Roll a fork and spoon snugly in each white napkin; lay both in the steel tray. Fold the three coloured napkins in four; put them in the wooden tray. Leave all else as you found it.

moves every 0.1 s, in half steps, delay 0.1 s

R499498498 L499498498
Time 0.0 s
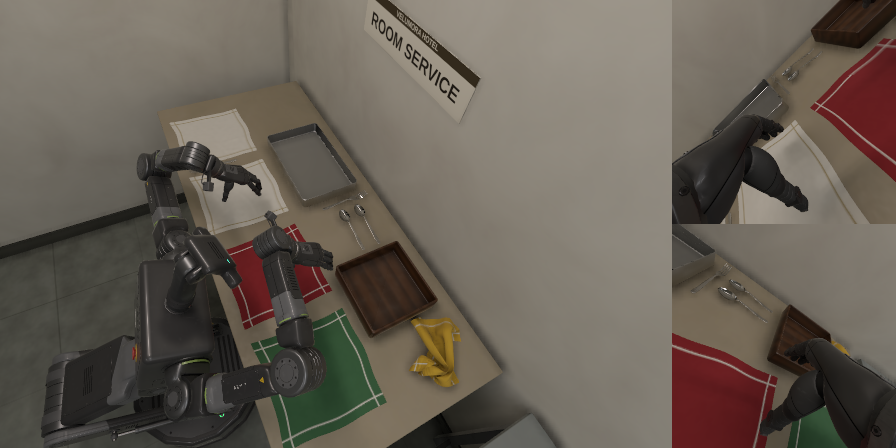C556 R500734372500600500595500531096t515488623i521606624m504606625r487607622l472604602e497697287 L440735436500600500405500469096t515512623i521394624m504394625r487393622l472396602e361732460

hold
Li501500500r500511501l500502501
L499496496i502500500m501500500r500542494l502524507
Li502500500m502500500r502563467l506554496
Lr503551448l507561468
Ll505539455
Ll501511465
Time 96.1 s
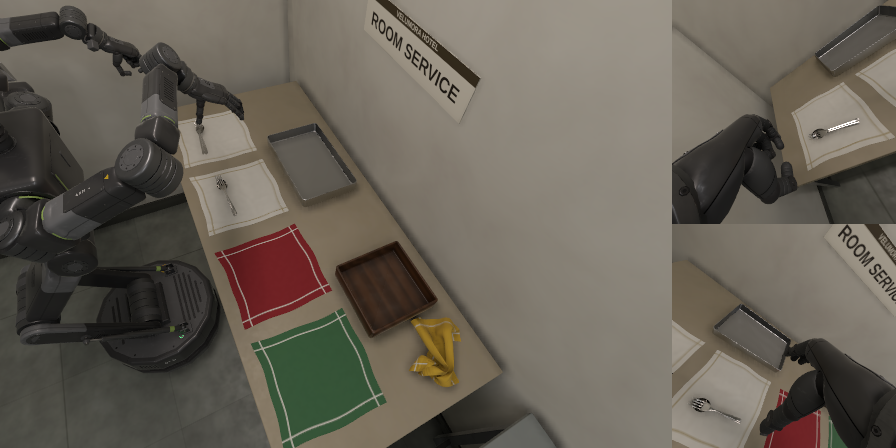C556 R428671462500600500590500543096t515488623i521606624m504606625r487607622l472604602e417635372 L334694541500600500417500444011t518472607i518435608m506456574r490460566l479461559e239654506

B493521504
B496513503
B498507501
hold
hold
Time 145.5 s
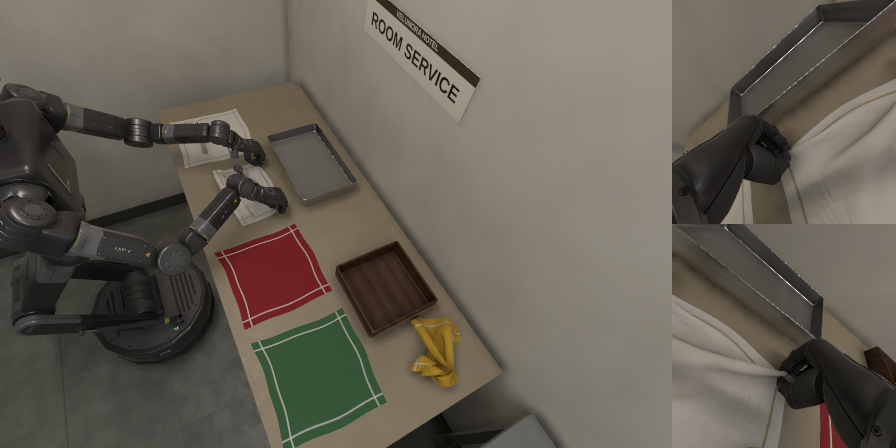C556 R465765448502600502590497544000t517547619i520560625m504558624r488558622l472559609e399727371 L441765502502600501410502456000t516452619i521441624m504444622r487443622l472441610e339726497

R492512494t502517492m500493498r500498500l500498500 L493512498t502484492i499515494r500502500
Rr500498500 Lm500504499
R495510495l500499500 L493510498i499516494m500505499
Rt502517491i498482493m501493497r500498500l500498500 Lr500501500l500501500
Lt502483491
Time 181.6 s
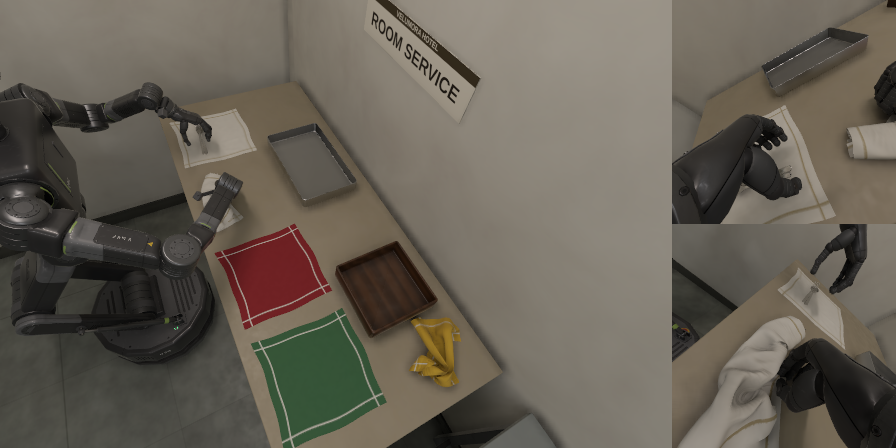C556 R419765453500600500456500590002t517545618i521559623m504563623r487564622l472566610e415704358 L386743510510597479410499456059t515490624i521416625m504415625r487415622l472413609e288729518

R499506496t499493503i500501501
Rt499493503r500497500l500497500
Rt500495502i500503501m500501501r500499500l500499500
Rt500494502i500504502m500502502r500502500l500502500
Rt499491503i500504502r500504500l500504500
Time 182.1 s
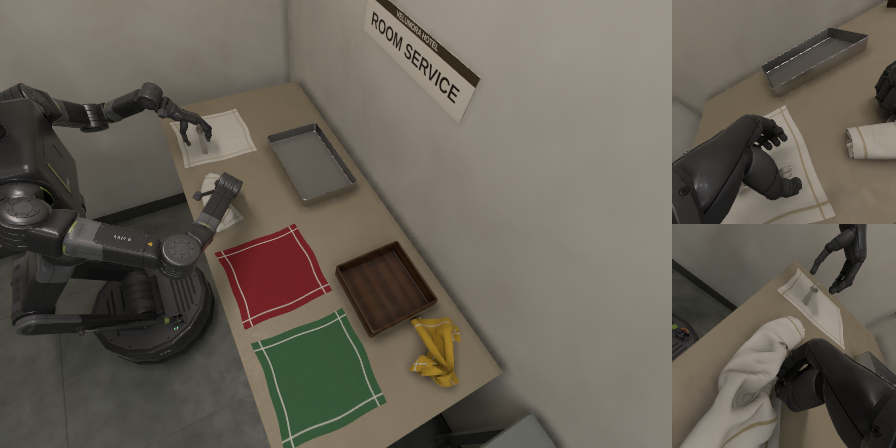C556 R419765453500600501456500590007t516539622i521559623m504562624r487560622l473562610e415704358 L386743510510597479410499456059t515490624i521416625m504415625r487415622l472413609e288729518

Rt499490503i500505502
Rt500495501i500504501r500498500l500498500
Rt500505499i500498500m500499500r500495500l500495500
Rt501512496i500494498m500497499
Rt502515495i500492498m500496499
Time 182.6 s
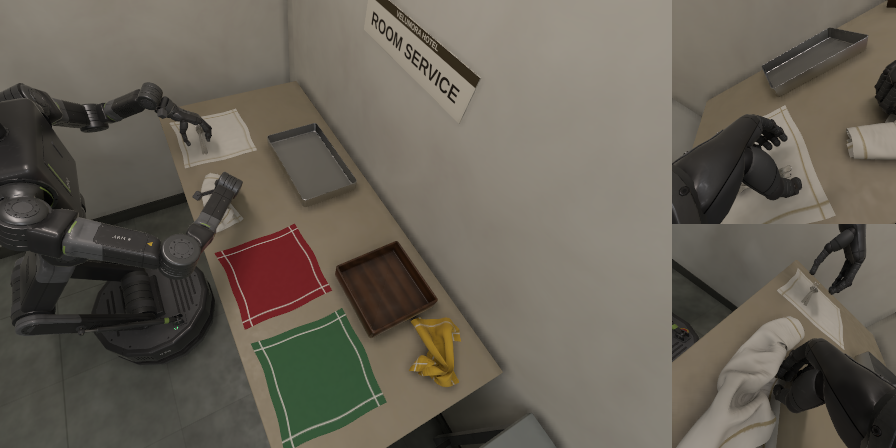C556 R419765453500600501456500590010t515537623i521561625m504562625r487559622l473561610e415704358 L386743510510597479410499456059t515490624i521416625m504415625r487415622l472413609e288729518

R500506494t502519492i500490496m500495498
R500506494t502516493m500496499r500499500
Rt503519491i499489496m500495499l500499500
Rt503519491i499487496m500496499r500499500
R499508496t503520490m500496498r500499500l500498500
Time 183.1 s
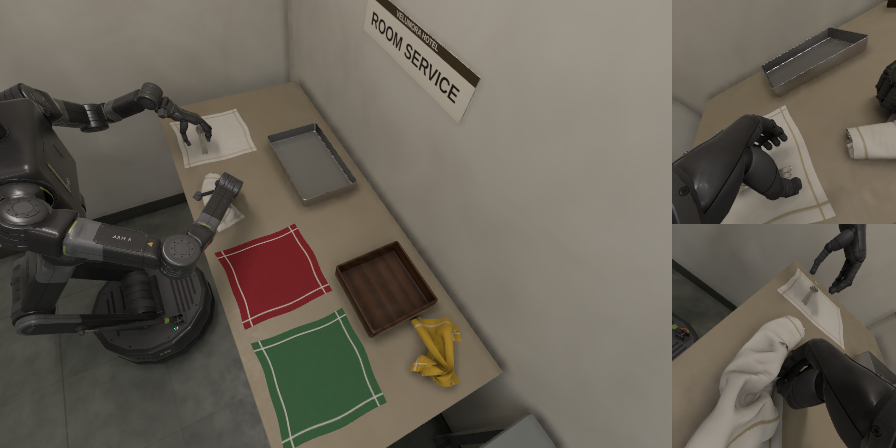C556 R419765453500600501456500590000t516545621i521558624m504557623r487557622l473560610e415704358 L386743510510597479410499456059t515490624i521416625m504415625r487415622l472413609e288729518

R499508496t503521490i499486495m501496498r500498500
Ri499485494m501495498r500498500l500498500
hold
Rr500499500
Rt504521489r500499500l500499500
Rm500495498
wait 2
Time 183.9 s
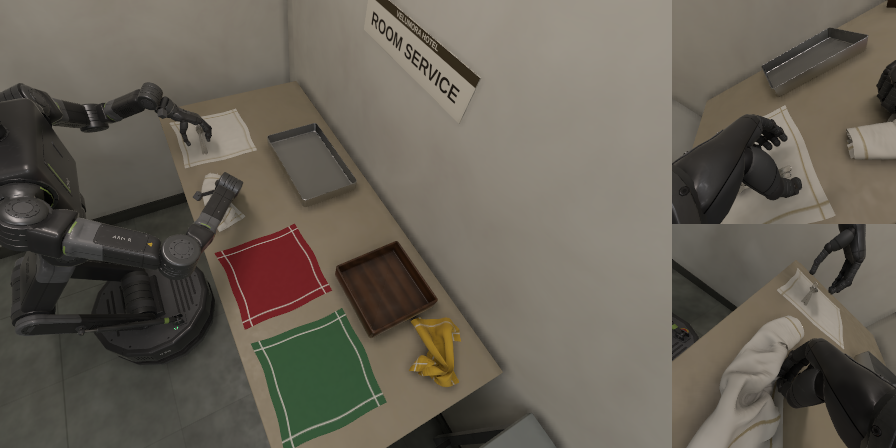C556 R419765453500600501457499590000t515546621i521558624m504556623r487554622l473556610e415704358 L386743510510597479410499456059t515490624i521416625m504415625r487415622l472413609e288729518

Ri499484494
R499504498
R506498500
R516490506m500494498r500499500l500499500
R524480512
R529472517
R532468520t504520489
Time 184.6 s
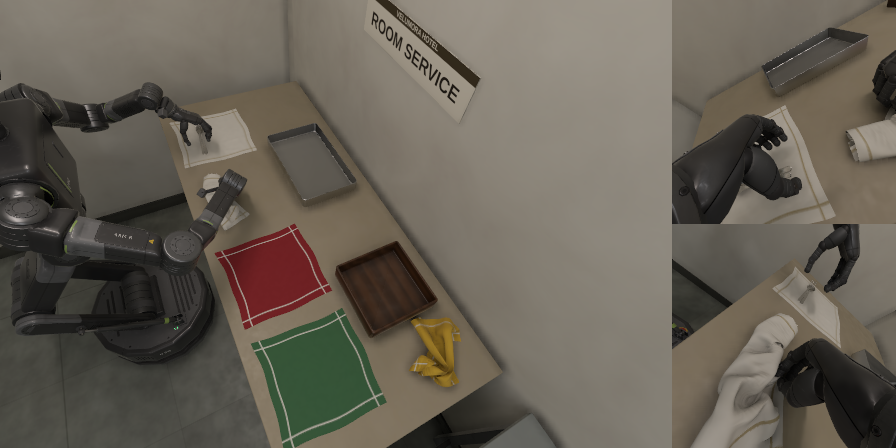C556 R423762455500600500456500590000t515547621i523557624m504556624r487553622l472555610e416703361 L386743510510597479410499456059t515490624i521416625m504415625r487415622l472413609e288729518

R534464520
R532460520
R532456518
R528454519
R528456517498500501500
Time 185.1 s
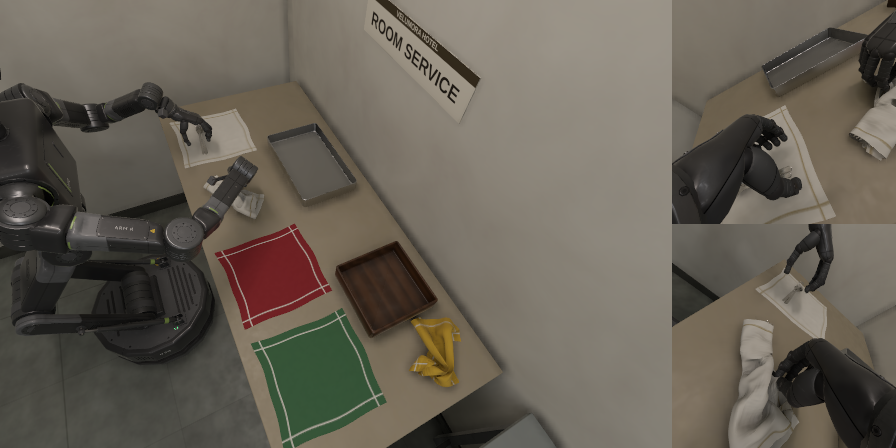C556 R432753461500600500456500590000t515547620i523557624m504556624r487553622l472555610e417699368 L386743510510597479410499456059t515490624i521416625m504415625r487415622l472413609e288729518

R523460515
R517466510
R512474507
R507482504
R502490501
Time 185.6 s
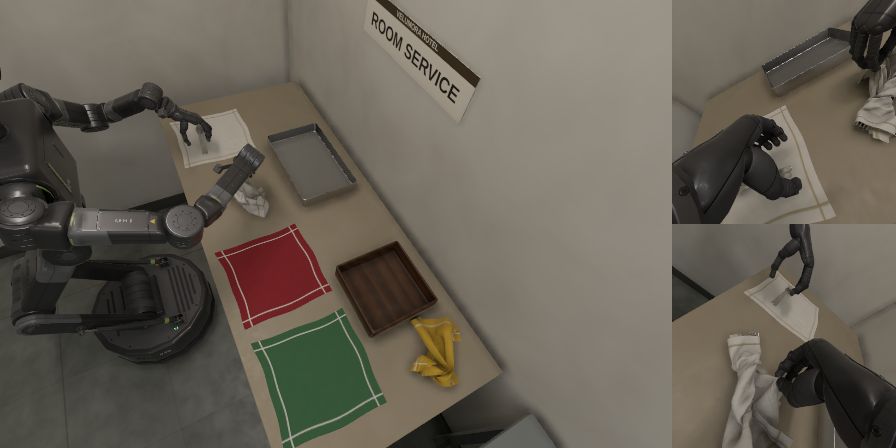C556 R437744464500600499456501590000t515547620i523557624m504556624r487553622l472555610e417694375 L386743510510597479410499456059t515490624i521416625m504415625r487415622l472413609e288729518

hold
hold
hold
hold
hold
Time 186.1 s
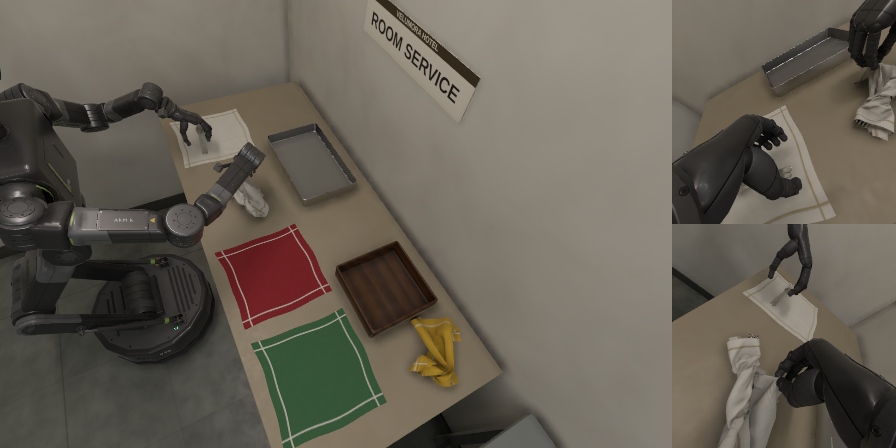C556 R437744465500600499456501590000t515547620i523557624m504556624r487553622l472555610e417693375 L386743510510597479410499456059t515490624i521416625m504415625r487415622l472413609e288729518

hold
hold
hold
hold
R498492499500502500500
R498484501502504499500
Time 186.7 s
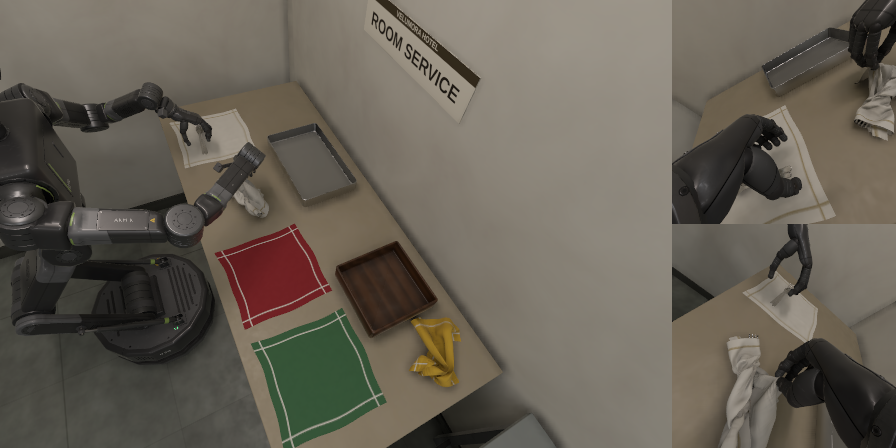C556 R437744465500600499456501590000t515547620i523557624m504556624r487553622l472555610e417693375 L386743510510597479410499456059t515490624i521416625m504415625r487415622l472413609e288729518

R497474503502508499500e506484492
R497466503502512499500
R495462504500512500500
R495462504500512500500
R497464505502512499500
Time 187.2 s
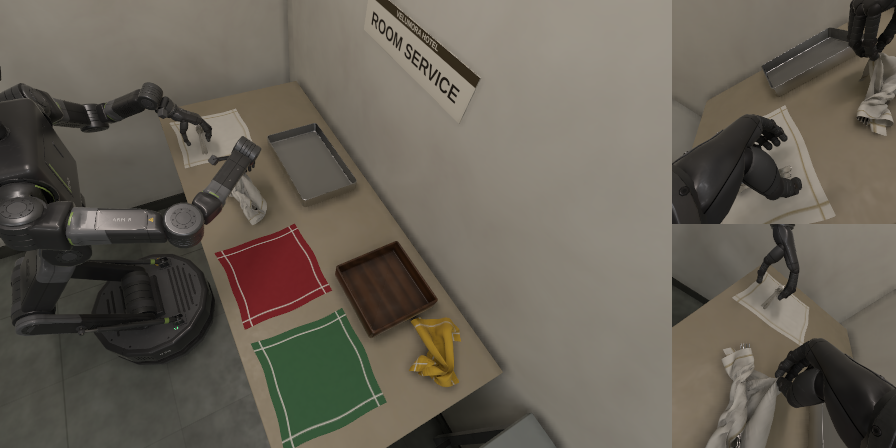C556 R436736466500600499464500593000t515547620i523557624m504556624r487553622l472555610e419690373 L386743510510597479410499456059t515490624i521416625m504415625r487415622l472413609e288729518

R497466505502512499500
R497470503502510499500
R496480501500506500500
R498490499
hold
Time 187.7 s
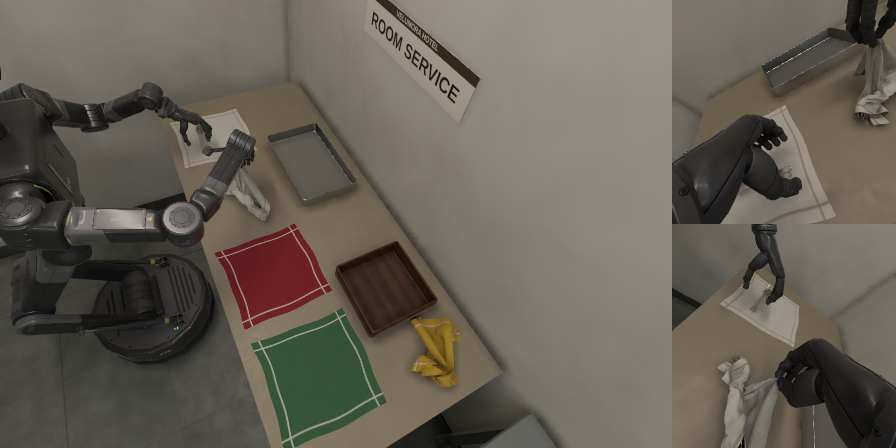C556 R436730467500600500472500596000t515547620i523557624m504556624r487553622l472555610e420686372 L386743510510597479410499456059t515490624i521416625m504415625r487415622l472413609e288729518

hold
hold
hold
hold
hold
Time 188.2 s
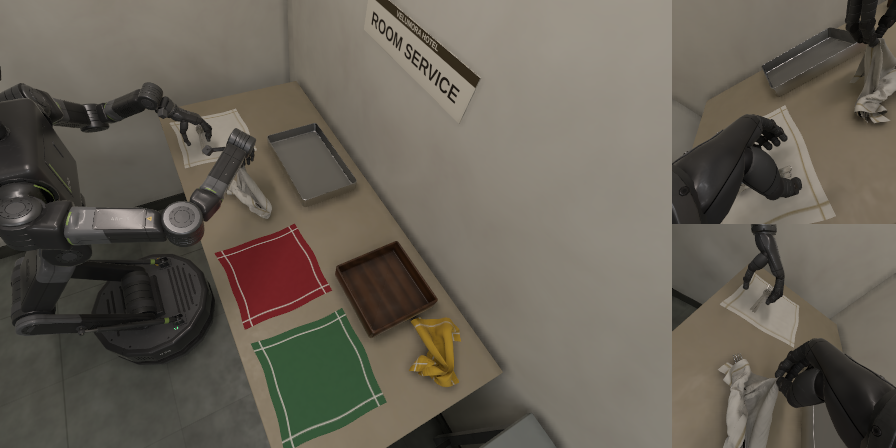C556 R436730467500600500472500596000t515547620i523557624m504556624r487553622l472555610e420686372 L386743510510597479410499456059t515490624i521416625m504415625r487415622l472413609e288729518

hold
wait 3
R498492499500506500500
R494484500500510500500
R492474500502516499500t504520490
R488466501502522499500
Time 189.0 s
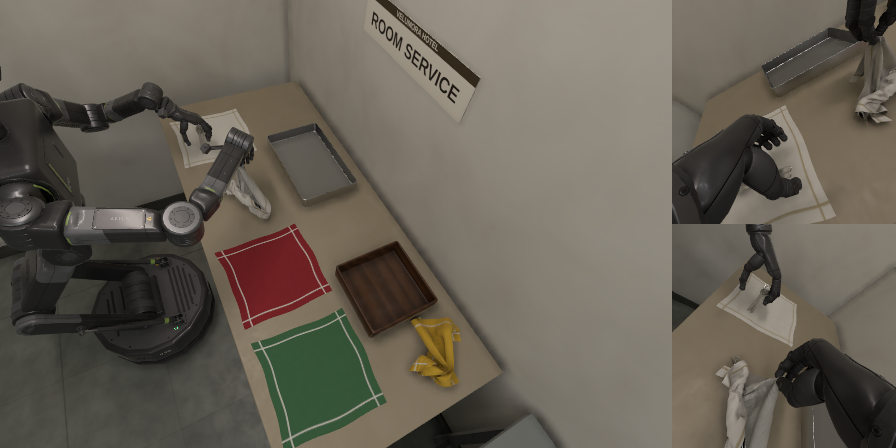C556 R435728468500600500477500597000t515547620i523557624m504556624r487553622l472555610e420686372 L386743510510597479410499456059t515490624i521416625m504415625r487415622l472413609e288729518

R488464501500526500500i497485494
R486462502500526500500t504520489i497484494m501493497r500499500l500499500e506468490
R486462502500526500500
R486464502500524500500i499483493
R490474501500518500500t505521489
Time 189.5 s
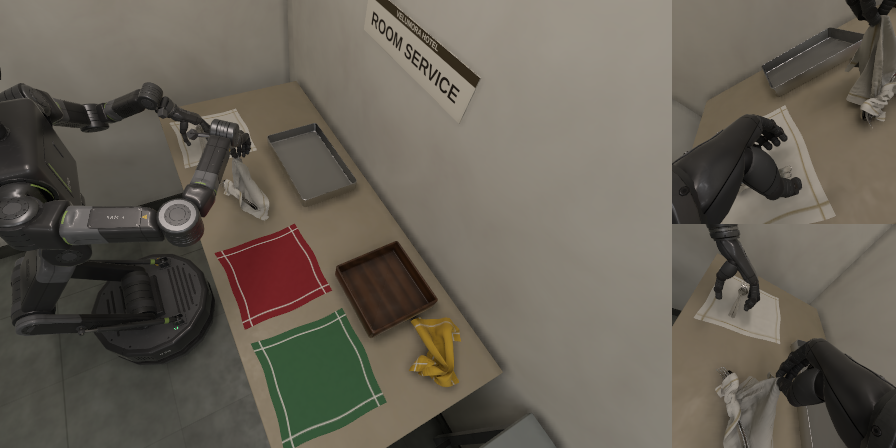C556 R432719469500600500500500600000t514548621i521558625m504556624r487553622l472555610e421679368 L386743510510597479410499456059t515490624i521416625m504415625r487415622l472413609e288729518

R494482500500512500500
R496490499
R498494499500502500500m500492497r500499500
Ri499482493
Rl500499500
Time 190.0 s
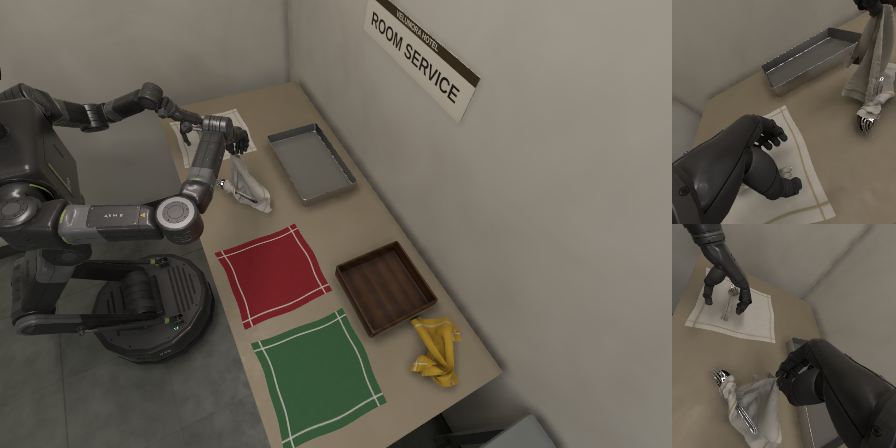C556 R431716469500600500508500600000t514548621i521558625m504556625r487552622l472554610e422676368 L386743510510597479410499456059t515490624i521416625m504415625r487415622l472413609e288729518

hold
Rt504522489
Rm501492496
Rt504522488r500499500l500499500
Ri497482492
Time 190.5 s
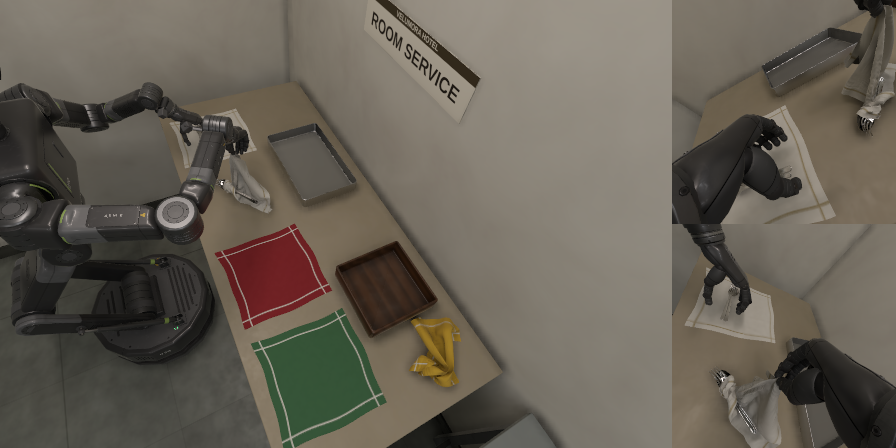C556 R431716469500600500507500600000t515548621i523557626m504556625r487551622l472553610e422676368 L386743510510597479410499456059t515490624i521416625m504415625r487415622l472413609e288729518

hold
hold
hold
hold
hold
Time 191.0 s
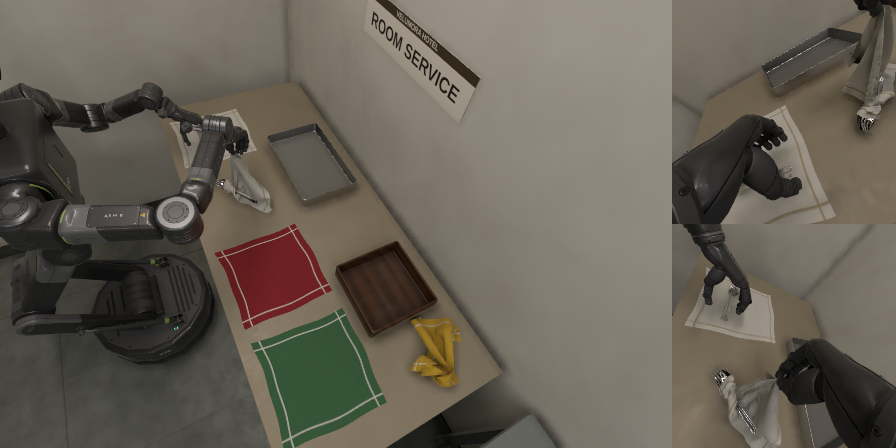C556 R431716469500600500507500600000t514548621i521557626m503556625r487551622l472553610e422676368 L386743510510597479410499456059t515490624i521416625m504415625r487415622l472413609e288729518

hold
hold
hold
hold
hold
hold
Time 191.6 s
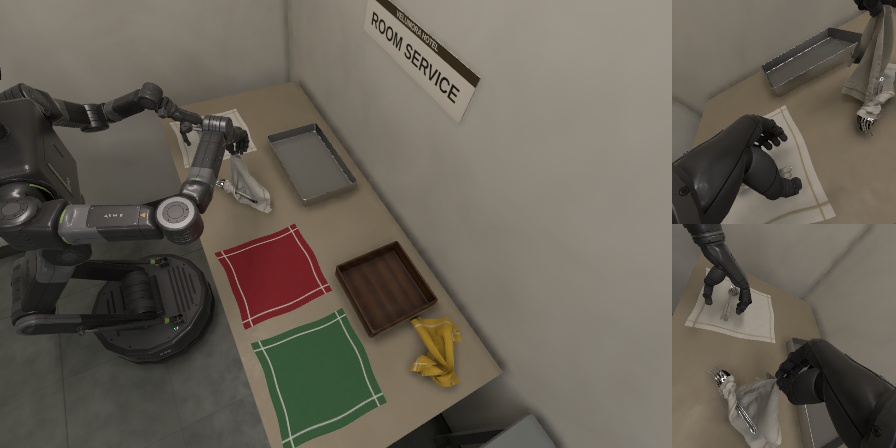C556 R431716469500600500507500600000t514548621i521557626m503556625r487551622l472553610e422676368 L386743510510597479410499456059t515490624i521416625m504415625r487415622l472413609e288729518

R497494497500502500500
R497490497500506500500
R495484497502510499500
R495482497502512499500
R493480498500514500500
R493476496500516500500
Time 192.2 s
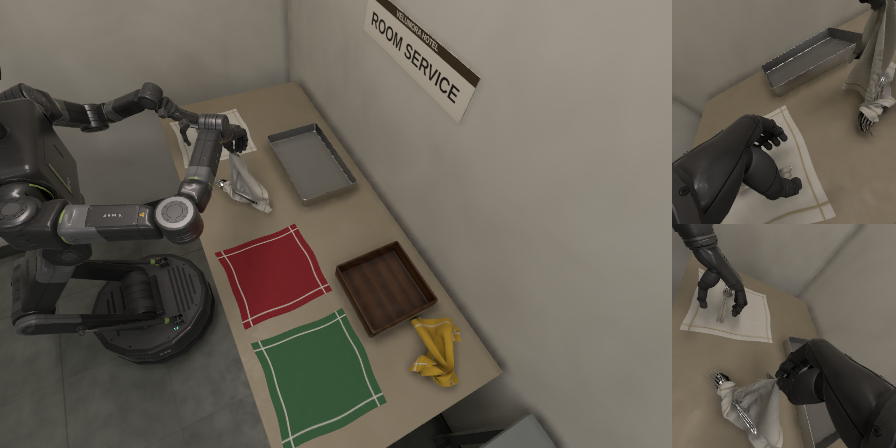C556 R430714469500600501513499599000t514548621i521557626m503556625r487551622l472553610e422675367 L386743510510597479410499456059t515490624i521416625m504415625r487415622l472413609e288729518

R493474498500516500500
R493476498500516500500
R493480498500516500500
R495482497500512500500
R495484497500510500500
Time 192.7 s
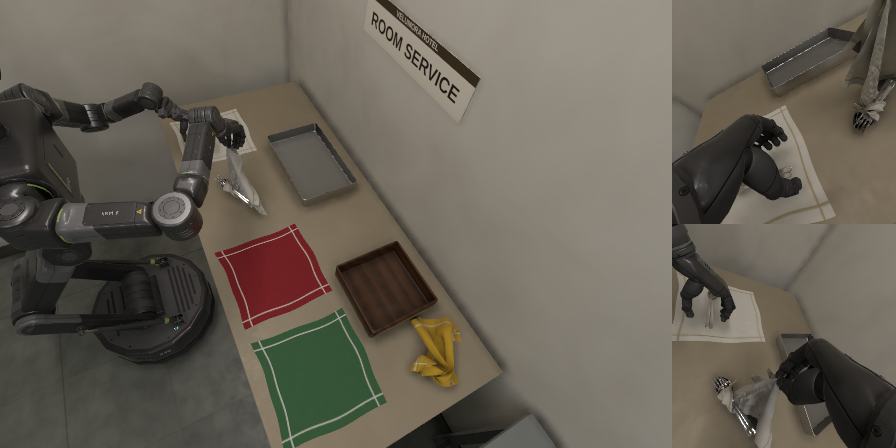C556 R428708469500600500528500596000t514548621i521557626m503556625r487551622l472553610e422671368 L386743510510597479410499456059t515490624i521416625m504415625r487415622l472413609e288729518

R495488497
R497494497500504500500
hold
hold
hold
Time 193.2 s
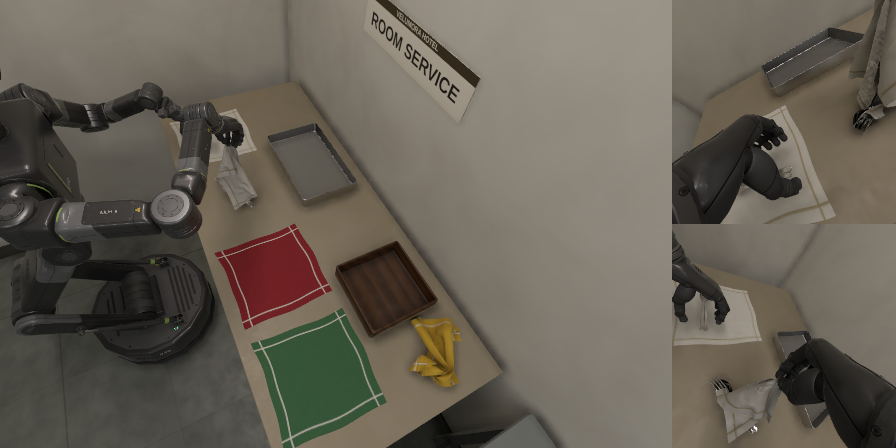C556 R428706469500600500533500594000t514548621i521557626m503556625r487551622l472553610e422669368 L386743510510597479410499456059t515490624i521416625m504415625r487415622l472413609e288729518

hold
hold
hold
hold
hold
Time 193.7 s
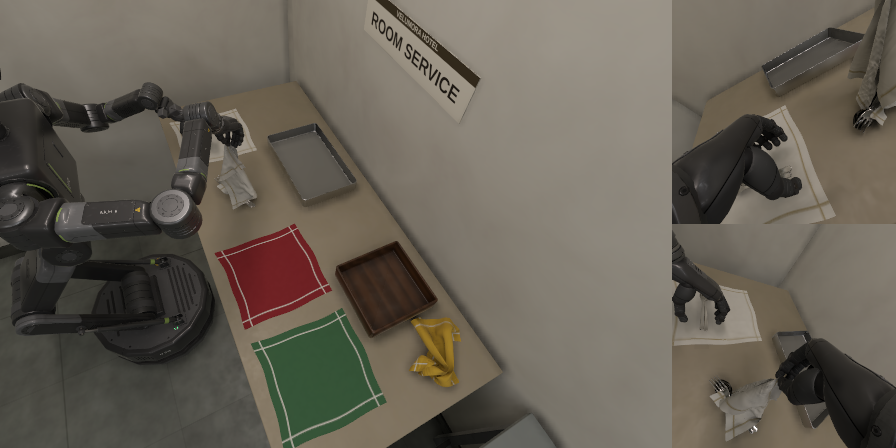C556 R428706469500600500533500594000t514548621i521557626m503556625r487551622l472553610e422669368 L386743510510597479410499456059t515490624i521416625m504415625r487415622l472413609e288729518

hold
hold
hold
hold
hold
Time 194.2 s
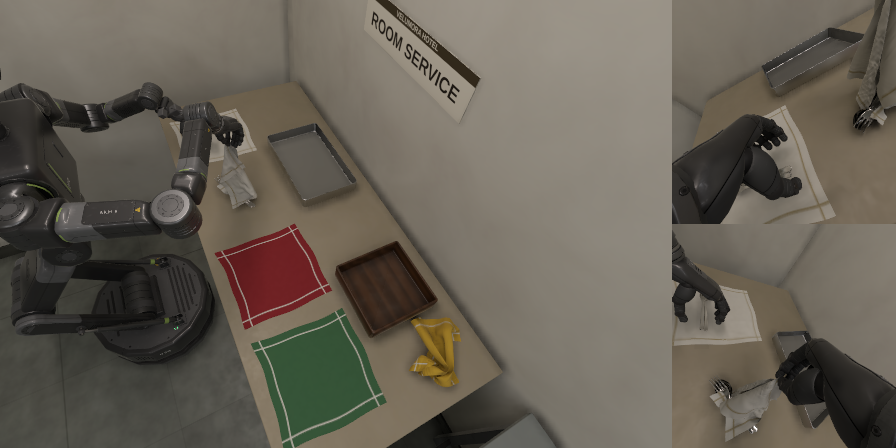C556 R428706469500600500533500594000t514548621i521557626m503556625r487551622l472553610e422669368 L386743510510597479410499456059t515490624i521416625m504415625r487415622l472413609e288729518

hold
hold
hold
hold
hold
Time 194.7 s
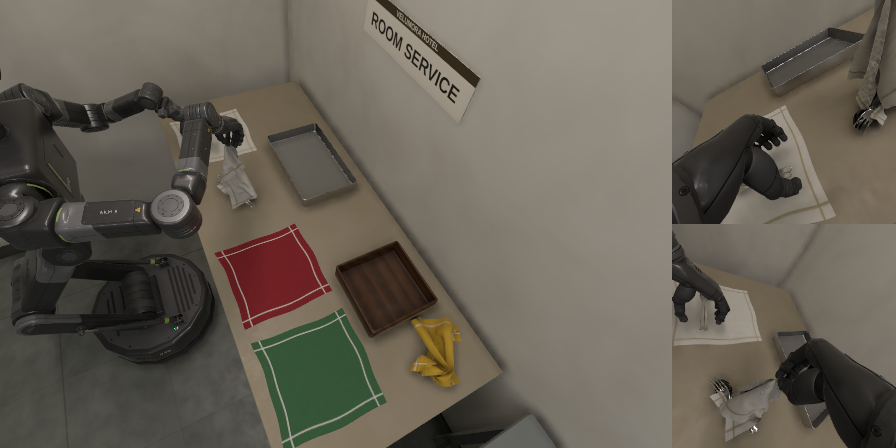C556 R428706469500600500533500594000t514548621i521557626m503556625r487551622l472553610e422669368 L386743510510597479410499456059t515490624i521416625m504415625r487415622l472413609e288729518

hold
hold
hold
hold
hold
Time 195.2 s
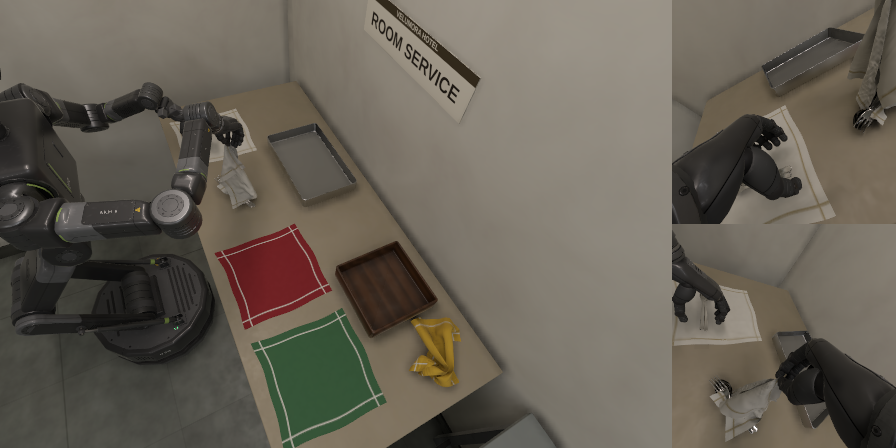C556 R428706469500600500533500594000t514548621i521557626m503556625r487551622l472553610e422669368 L386743510510597479410499456059t515490624i521416625m504415625r487415622l472413609e288729518

hold
hold
hold
hold
R509496493500502500500
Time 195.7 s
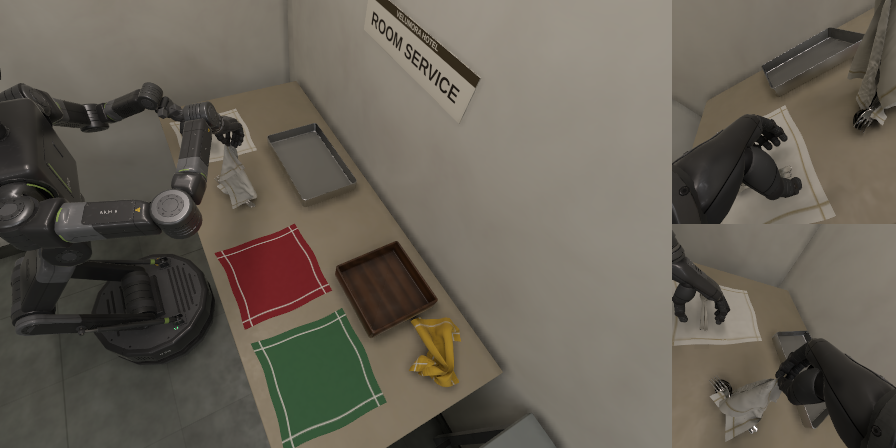C556 R428706469500600500533500594000t514548621i521557626m503556625r487551622l472553610e422669368 L386743510510597479410499456059t515490624i521416625m504415625r487415622l472413609e288729518

R520494490500504500500
R533492485500506500500e501492487
R540490481500508500500
R547488477500510500500
R553486473500510500500
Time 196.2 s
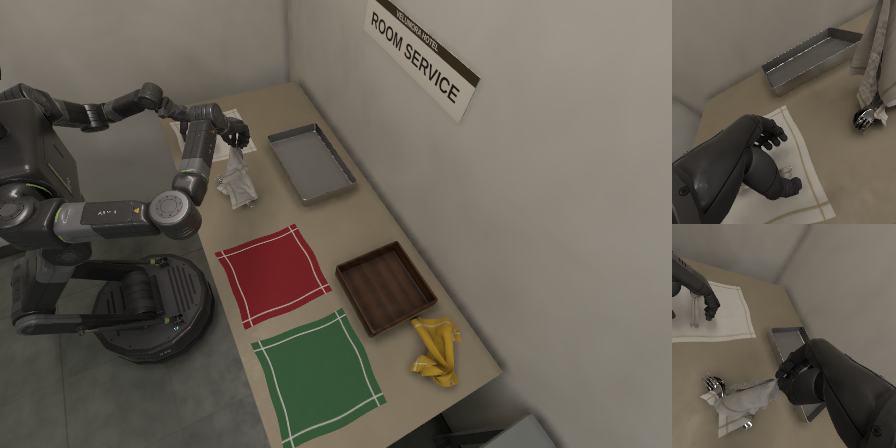C556 R434705467500600500537500593000t514548621i521557626m503556625r487551622l472553610e422668366 L386743510510597479410499456059t515490624i521416625m504415625r487415622l472413609e288729518

R557486472500512500500
R556484470500512500500
R554484469500512500500
R553482467500512500500
R551480467500512500500
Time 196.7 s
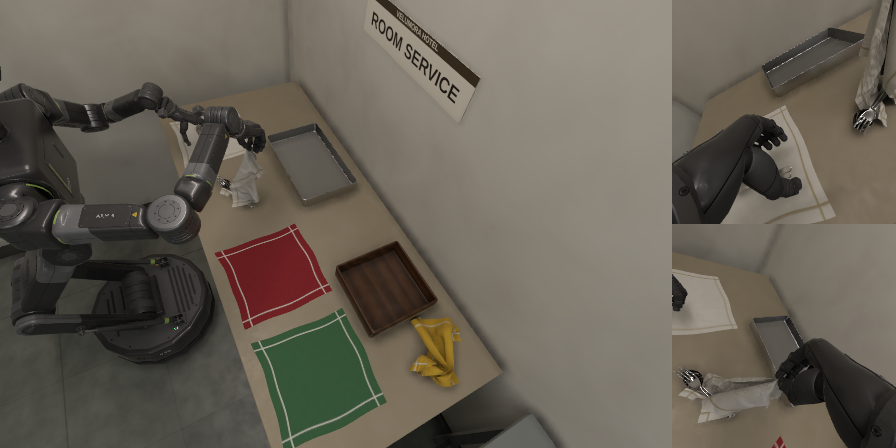C556 R449702460500600500546500589000t514548621i521557626m503556625r487551622l472553610e422668362 L386743510510597479410499456059t515490624i521416625m504415625r487415622l472413609e288729518

R551480467501512498500
R551480465501512498500e501486489
R551480465500512500500e500486492
R550478463500512500500e500490492
R546476464500510500500e498488492
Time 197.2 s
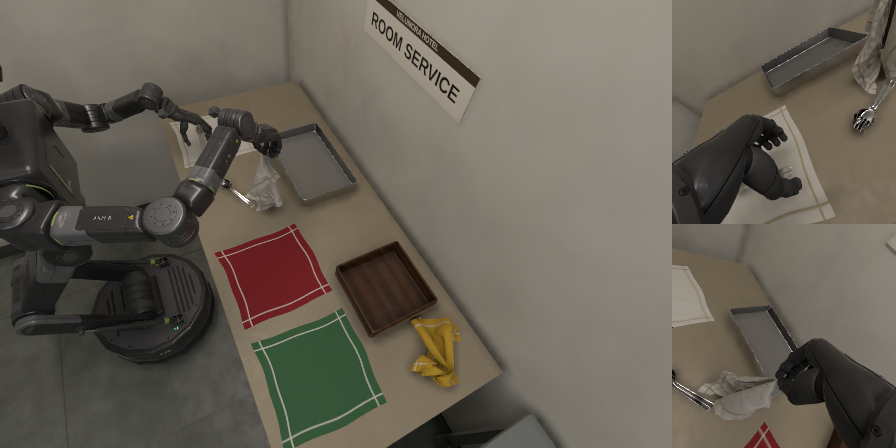C556 R463698451500600500555500583000t514548621i521557626m503556625r487551622l472553610e422665359 L386743510510597479410499456059t515490624i521416625m504415625r487415622l472413609e288730518

R541480468500510500500
R534480472500508500500
R525490477499506498500 L499502498500502500500
R519490485499506498500 L499498498
R508494492
